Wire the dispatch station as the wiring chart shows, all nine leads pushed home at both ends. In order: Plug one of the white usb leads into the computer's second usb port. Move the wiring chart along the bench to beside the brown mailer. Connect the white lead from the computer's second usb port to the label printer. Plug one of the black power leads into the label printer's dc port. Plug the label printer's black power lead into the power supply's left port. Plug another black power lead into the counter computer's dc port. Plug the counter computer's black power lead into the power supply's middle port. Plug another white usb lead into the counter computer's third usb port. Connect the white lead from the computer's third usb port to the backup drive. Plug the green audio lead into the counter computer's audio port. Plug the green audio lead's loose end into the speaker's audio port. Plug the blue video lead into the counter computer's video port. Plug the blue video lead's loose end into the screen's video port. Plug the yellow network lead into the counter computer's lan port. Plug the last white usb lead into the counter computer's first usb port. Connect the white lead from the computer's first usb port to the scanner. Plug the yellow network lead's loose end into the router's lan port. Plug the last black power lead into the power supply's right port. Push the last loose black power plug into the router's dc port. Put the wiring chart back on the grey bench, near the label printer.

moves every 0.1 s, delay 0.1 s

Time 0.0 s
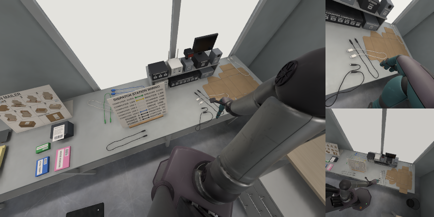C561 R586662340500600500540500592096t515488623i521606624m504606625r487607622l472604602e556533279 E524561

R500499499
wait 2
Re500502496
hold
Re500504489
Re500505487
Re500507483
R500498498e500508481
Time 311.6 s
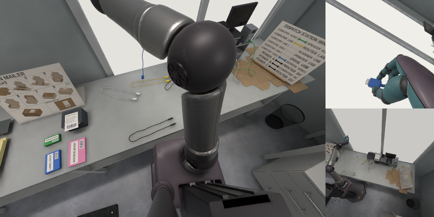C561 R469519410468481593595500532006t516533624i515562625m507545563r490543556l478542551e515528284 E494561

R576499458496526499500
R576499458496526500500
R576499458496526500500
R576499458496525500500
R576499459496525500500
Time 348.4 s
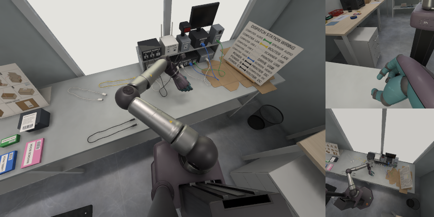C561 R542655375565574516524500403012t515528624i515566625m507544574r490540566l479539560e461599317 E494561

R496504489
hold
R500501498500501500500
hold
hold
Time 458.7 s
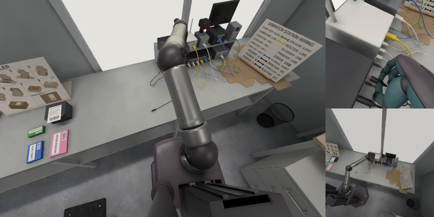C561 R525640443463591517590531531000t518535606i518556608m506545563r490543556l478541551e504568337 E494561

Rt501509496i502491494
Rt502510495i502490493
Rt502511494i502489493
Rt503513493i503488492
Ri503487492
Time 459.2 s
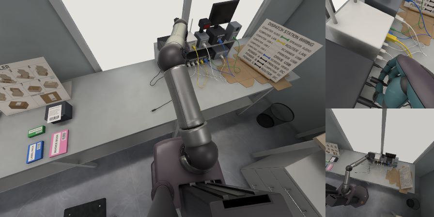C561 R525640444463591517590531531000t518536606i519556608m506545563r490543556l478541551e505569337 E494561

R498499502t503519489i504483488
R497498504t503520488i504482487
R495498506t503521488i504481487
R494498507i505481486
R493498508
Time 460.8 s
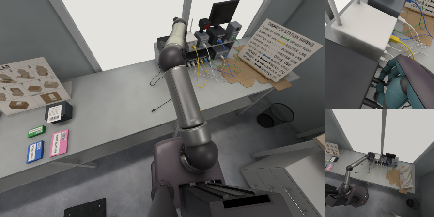C561 R525640445463591518590531531000t517537606i518556608m506545563r490543556l478541551e505570338 E494561

Rt502516490i503483489m500501499r499501499l500501500
hold
Rt502518489i504482488
Rt502520487i503480486
Ri504480485
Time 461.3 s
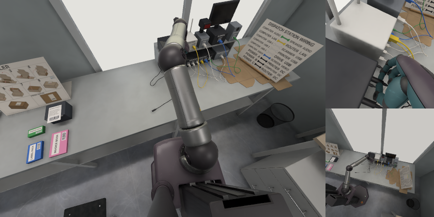C561 R525640445463591518590531531000t517537606i519556608m506546562r489543555l478542551e505569337 E494561

Rm500499501
R501499499
hold
hold
hold
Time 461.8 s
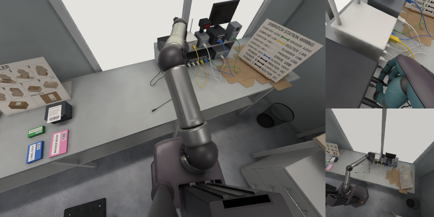C561 R525640445463591518590531531000t517537606i518556608m506545563r489543555l478542551e505570338 E494561

R501499499
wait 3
Rt502519487i504481486
Rt501510494i502490494
Rt500499500i500499500
Rt500497500i500502500
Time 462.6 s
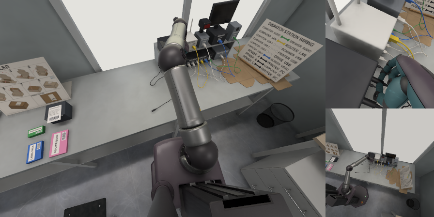C561 R525639445463591518590531531001t517535606i518557609m506545563r489543555l478542551e505570338 E494561

Rt500496501i499504500
Rt500493501i499508499m500499503r500498502l500498502
Rt500493501i499508499m500499507r500499503l500499503
Rt501498499i500504499m500498507r500498507l501498505
Rm500500506r500499504l501499503
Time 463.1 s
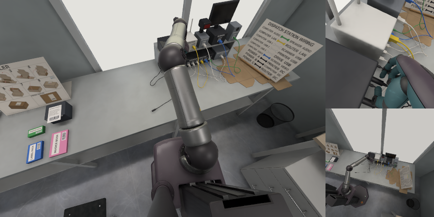C561 R525639445463591518590531531012t517528607i517566608m506543569r490542559l478541554e505570338 E494561

R504492491i500499500m500500505r501497504l501498504
R508481479500499500500r501498503
R508474460500494499500l501499503
R503474442501487498500r500500502
R495484428502478497500l500500502
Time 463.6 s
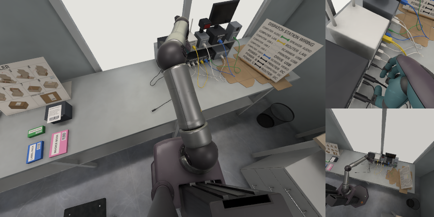C561 R526634436463591516589530535009t518530606i518565608m506543574r491539564l479539558e503560330 E494561

R487496420503470495500r499501502
R481508418503465495500
R477515418504462495500r500501501
R475519419504461495500
R473521421505460496500
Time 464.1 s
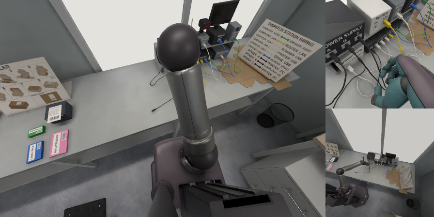C561 R520635407463593505567523571009t518530606i518565608m506543574r490540566l478539560e508538306 E494561

R472523425506460496500
R470525429506460497500
R471524438506462498500
R473522448506466498500
R475520458505470499500
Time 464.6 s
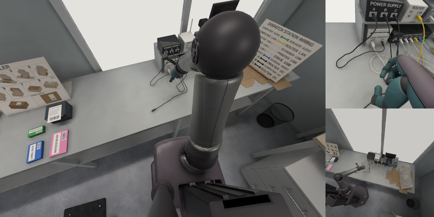C561 R509645381467594494524514596009t518530606i518565608m506543574r490540566l478539560e526530295 E494561

R476520464505473499500
R476521467504474500500
R476521469505474501500
R473523468505472502500
R469527464506468503500
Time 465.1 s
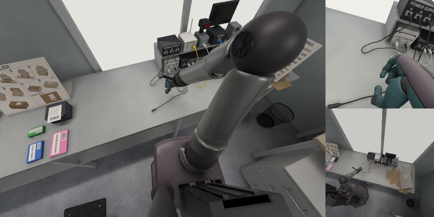C561 R500654367472595489489509599009t518530606i518565608m506543574r490540566l478539560e546532300 E494561

R465533462506466503500
R464541461506465504500
R469546467505470504500e556566556
R479548477504479503500e543566552
R488540487
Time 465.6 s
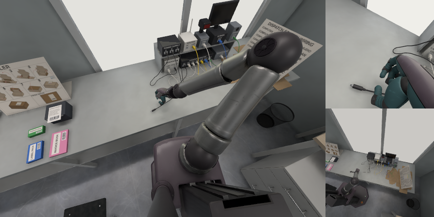C561 R487671354474595484449501586009t518530606i518565608m506543574r490540566l478539560e568552318 E494561

R495526493
R498513496
hold
hold
hold
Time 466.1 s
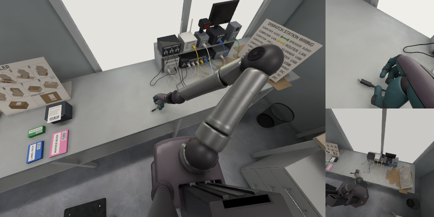C561 R486676353474595484447500585009t518530606i518565608m506543574r490540566l478539560e572561324 E494561

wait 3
R500499500
hold
hold
R496508498
R492517496
R489525494
R488528493500500501500
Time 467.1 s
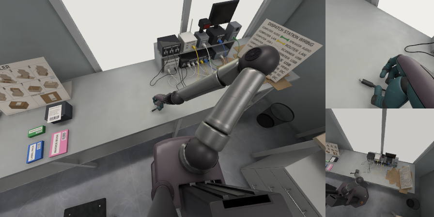C561 R484680352474595484447500585009t518530606i518565608m506543574r490540566l478539560e572565328 E494561

R490525493
R493521494
R496514496500500500500
hold
hold
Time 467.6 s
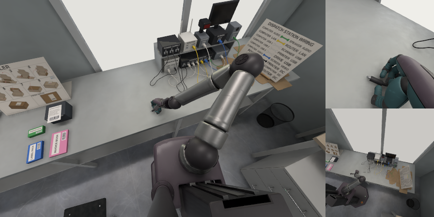C561 R482688351473595483446500584009t518530606i518565608m506543574r490540566l478539560e572574334 E494561

hold
Ri500499500
hold
Rt499500501
hold
Rt500505500i501495500
hold
Rt500504500i501495500
R500499500i500495500
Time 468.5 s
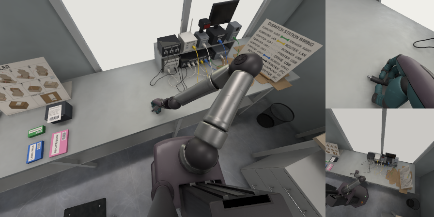C561 R482688351474595483447500584002t518534606i519560608m506543574r490540566l478539560e572574334 E494561

Ri500495500
R500500499t500498500i500499500
R500500499t500501498i500498498m500500499r500500499l500500499
Rt500503498m500500497r500500497l501500497
Rt500501499i500499499
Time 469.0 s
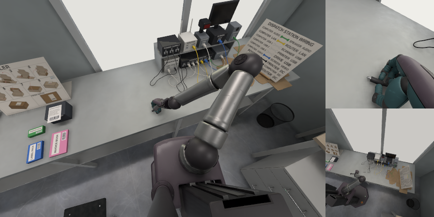C561 R482688351474595483447500584001t518534605i518557607m506543573r490540565l479539559e572574334 E494561

Rt500502500i500498500m500500497r500500497
Rm500500497r500500497l500501498
Rm500500497
Rt500503499i500497499r500501498l500501498
Rm500501498
hold
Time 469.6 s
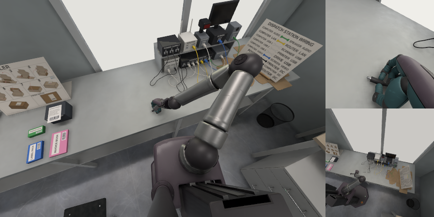C561 R482688351474595483447500584001t518534606i518557608m506544567r490541560l479540555e572574334 E494561

R500497499t501504498i501496498r499501499
R500483499t501506498i501494497m500500499r499501498l500501498
R501466500m500500498r500501497
R507447505501504500500t500506498i501494497m500500497l500501498
R515436512501509501500r500501498l500501498
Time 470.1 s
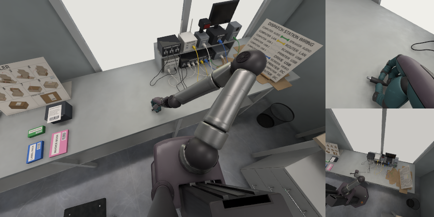C561 R482680351473595484447500585000t518535606i519556608m506544565r490542558l478541553e570565329 E494561

R527437524503518501500m500501498
R538445534504527502500t501507497i501493497r499501499
R547458543505533502500t502509496i502492496
R552468548506537502500t502510495i502490495e501476466
R554474550507538501500t501511494i502489493e497483476
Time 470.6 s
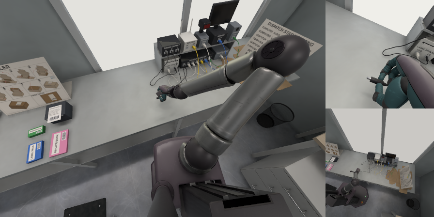C561 R495660365468595498477494597000t518535606i519556608m506545563r489543556l478542551e569546310 E494561

R555477551507539500500t501510495i501491494r500500499
R555478551507539499500t501511494i502490494
R554479551507539499500t501512493i502488493
R553479551507539498500t502514492i503487492e477491503
R553479552507540497500i500487492e478496509
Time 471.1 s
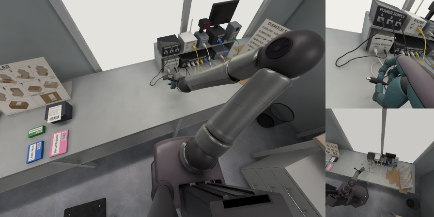C561 R516652385474594522528486595000t517535606i521555608m506545563r490543556l478542551e563541306 E494561

R553479552506540496500e480500515
R553479552506540495500
R553480552505539495500
R552480553505539494500
R551481555504539494500
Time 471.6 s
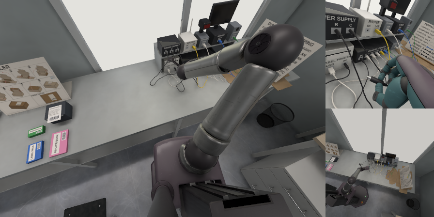C561 R537644407494592538570477568000t518536606i519556608m506545563r490543556l478542551e557543313 E494561

R548482557503539494500
R539486562503535494500e488540550
R527492564502529495500
R512499558501519496500
R500504548
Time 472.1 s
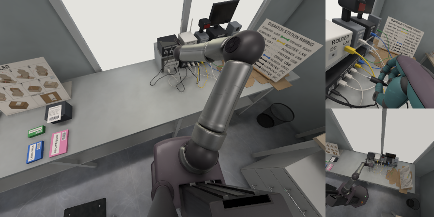C561 R552639430517591539590470532000t518536606i519556608m506545563r490543556l478542551e552556330 E494561

R495505530
hold
R498501506
Rt501509495i501491494
Rt501506498i501494497m500500499
